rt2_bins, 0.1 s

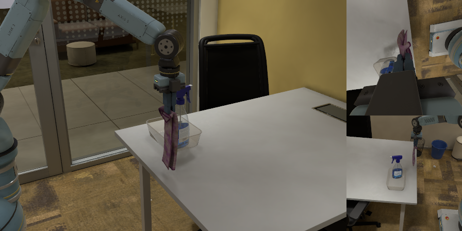R 720 -358 1004, -1 1 -100, -100 0 1, 7. Camera 159 -1396 1498, 44 80 -40, 87 -49 0

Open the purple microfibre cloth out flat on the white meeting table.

0 126 114 124 128 128 128 239
